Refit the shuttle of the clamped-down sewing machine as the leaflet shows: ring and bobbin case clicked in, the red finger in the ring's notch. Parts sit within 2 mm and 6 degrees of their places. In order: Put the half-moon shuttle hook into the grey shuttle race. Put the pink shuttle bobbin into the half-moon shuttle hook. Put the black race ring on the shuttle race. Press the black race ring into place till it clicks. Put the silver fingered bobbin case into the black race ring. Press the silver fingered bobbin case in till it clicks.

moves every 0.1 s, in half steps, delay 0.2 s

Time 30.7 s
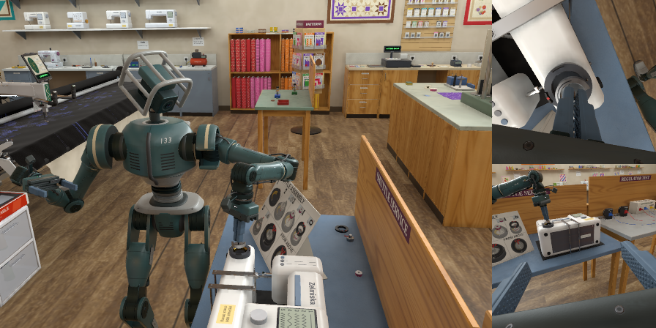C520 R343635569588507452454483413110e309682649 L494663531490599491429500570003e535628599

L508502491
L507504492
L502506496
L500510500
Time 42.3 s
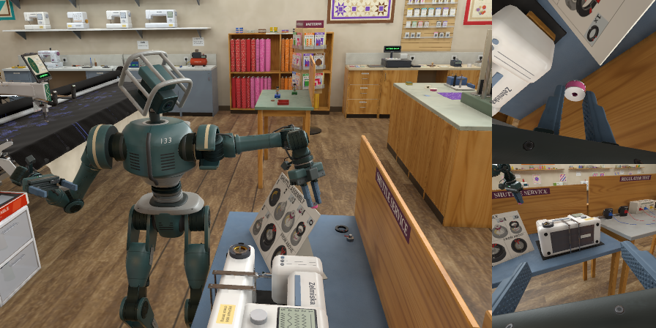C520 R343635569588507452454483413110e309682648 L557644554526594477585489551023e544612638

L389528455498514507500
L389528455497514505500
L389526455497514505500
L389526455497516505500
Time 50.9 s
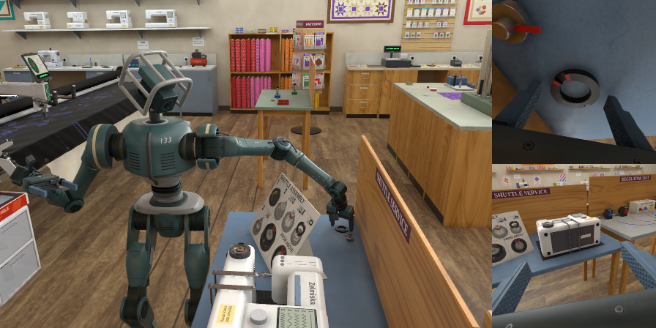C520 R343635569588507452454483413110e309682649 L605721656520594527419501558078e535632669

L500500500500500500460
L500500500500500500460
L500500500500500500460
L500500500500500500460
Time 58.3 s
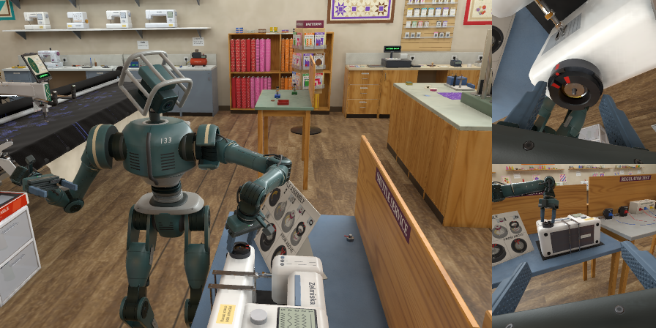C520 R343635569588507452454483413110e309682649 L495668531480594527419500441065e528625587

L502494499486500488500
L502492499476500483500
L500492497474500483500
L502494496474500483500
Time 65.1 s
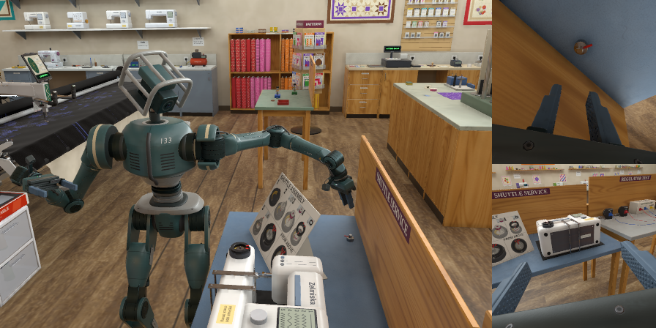C520 R343635569588507452454483413110e309683648 L605686633534594506461508592031e530622678

L512570499508514501500e513522472
L506536498504508499500
hold
hold
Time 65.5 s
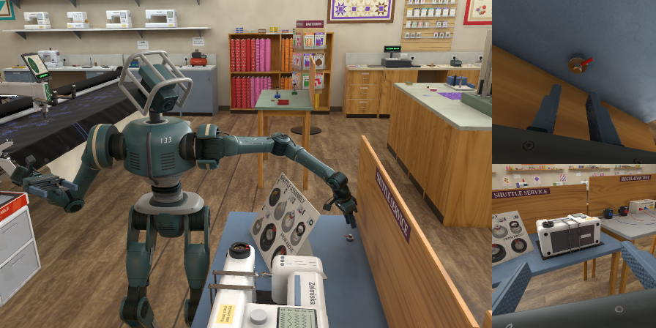C520 R343635569588507452454483413110e309682649 L609705633533594508475501597031e535628671

hold
L500518503500498503500
L498536504
L498540501498500501500
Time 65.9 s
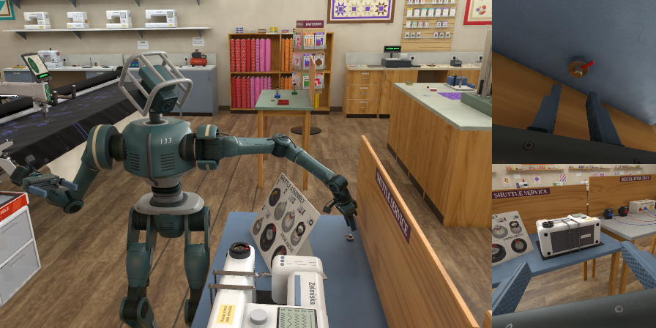C520 R343635569588507452454483413110e309683648 L609708633534594508477500597031e535628670

L498532501
L500524500
L500516500
L500508500
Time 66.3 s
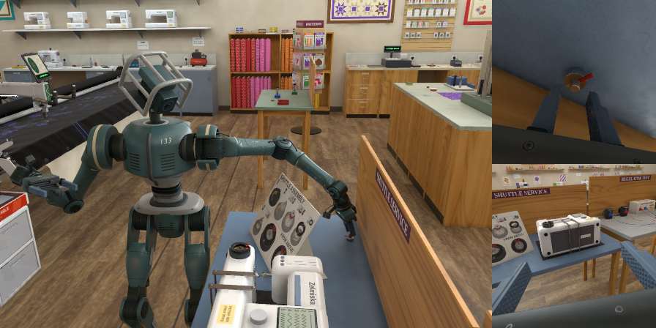C520 R343635569588507452454483413110e309683648 L609714633533594508476500597031e536631668

hold
L500500500
L500500500500500500468
hold
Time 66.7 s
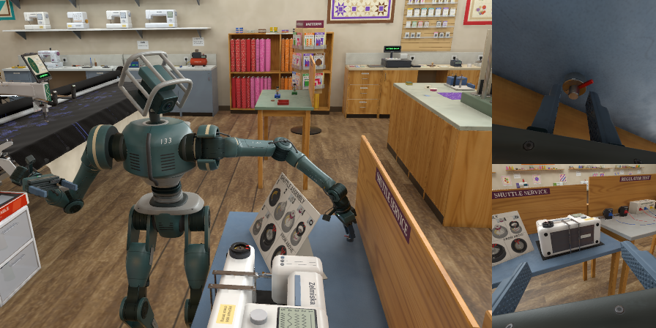C520 R343635569588507452454483413110e309683648 L609717633533594508476500597031e536632667

hold
hold
hold
hold
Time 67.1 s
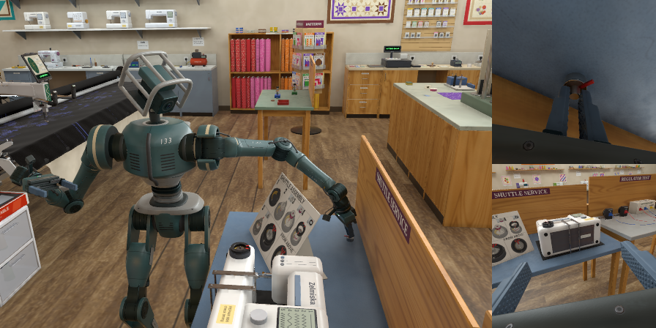C520 R343635569588507452454483413110e309683648 L609717633533594508476500597012e536632667

L500498500
L500492500
L500484500e498500504
L500472500e494494512
L500460500e495486514
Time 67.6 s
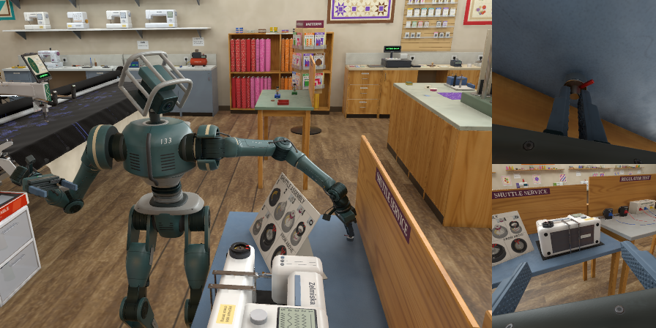C520 R343635569588507452454483413110e309683648 L609716633533594508476500597012e536631667

L498456501e499482511
L500460500e499484508
L502476499
hold
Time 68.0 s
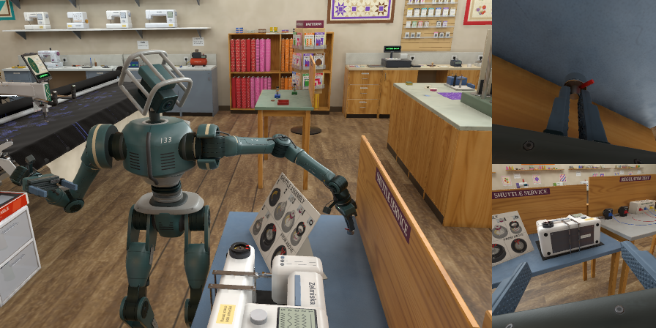C520 R343635569588507452454483413110e309682649 L609708633533594508476500597012e535629670

hold
hold
hold
L490472500494488499500
L481442502490474497500
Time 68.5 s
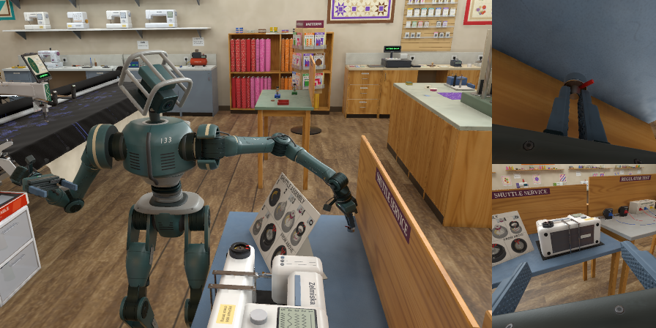C520 R343635569588507452454483413110e309682649 L609706633533594508476500597012e535628671

L471412505485462497500e476476544
L465396504482456496500e470476549
L462384504479450496500e470478543
Re501496502 L461382502478448497500e473476537
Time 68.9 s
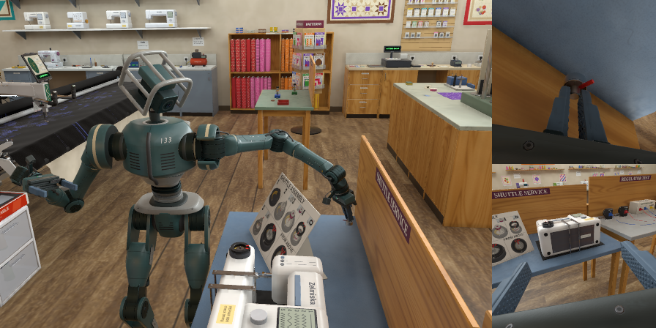C520 R343635569588507452454483413110e309682649 L606695634533594507461507592012e532624676

L461382502478448497500e476476531
Re497506500 L460384504479450499500e478480524
L460380504479448499500e482478519
L460384501479448499500e487476513
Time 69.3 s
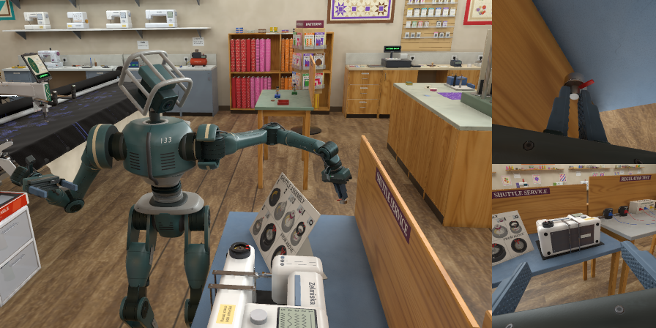C520 R343635569588507452454483413110e309682649 L598671634534594504431522569012e526619685

L453390489474444500500e494478505
L442402474473438501500e498486501
L431426455470436503500
L427454435468436505500
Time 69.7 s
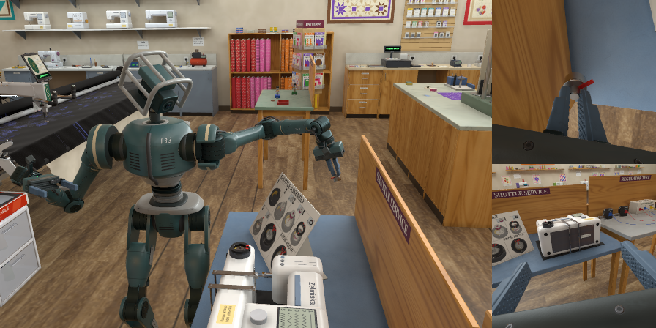C520 R343635569588507452454483413110e309682649 L590649635534594502413531539012e523614688

L422484416468436507500
L419504406469438509500
L419518403470440511500e524486469
L421522402471442512500
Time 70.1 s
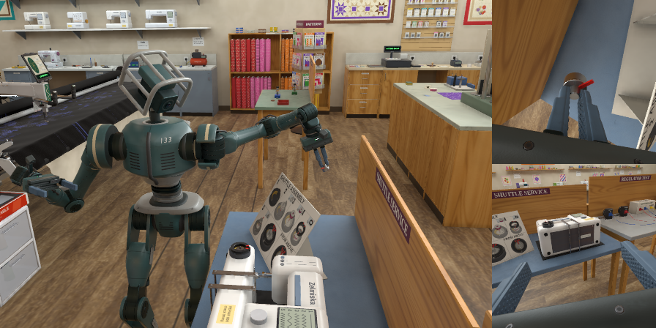C520 R343635569588507452454483413110e309682649 L575635624533594497406532489012e525613685

L420524400473444514500
L420524400474444515500
L419524403476442518500
L418522404478442524500e542508417
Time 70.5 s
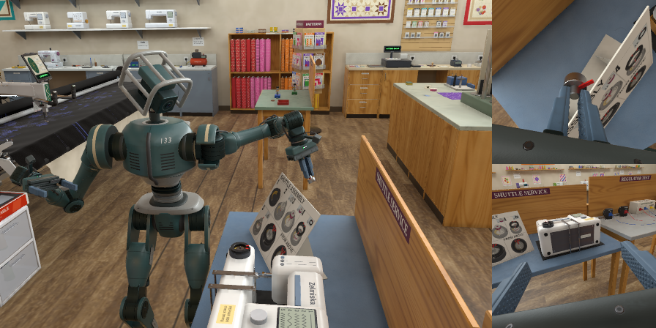C520 R343635569588507452454483413110e309682649 L559638603529595490418519445012e531611677

L416522403481442528500
L418522402484442528500
L418522404486440531500
L418522404489440534500
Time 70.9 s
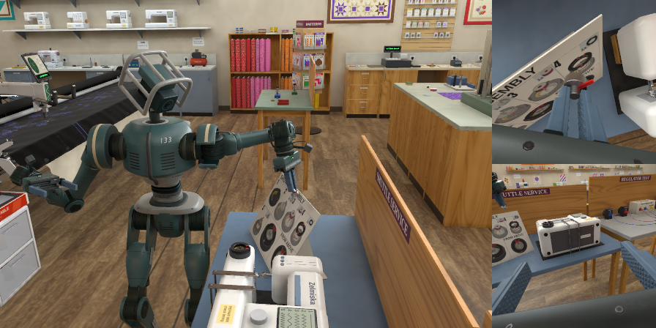C520 R343635569588507452454483413110e309682649 L539644580519597484451495413012e540612660

L415522404493440536500
L415522404497442538500
L415522404501442540500
L416522406504444540500
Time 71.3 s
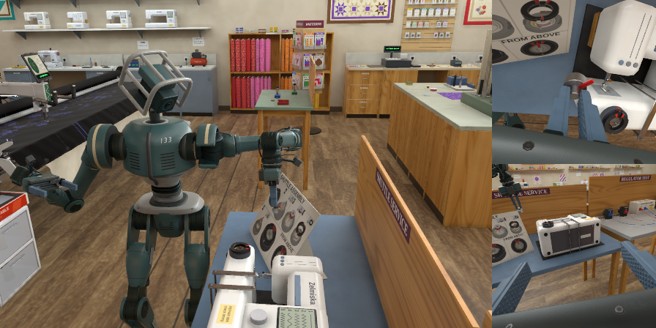C520 R343635569588507452454483413110e309682649 L524648562505598482489482402012e544614638

L419524409507446538500
L425528417509450534500
L442534436508460527500
L466536460504474518500
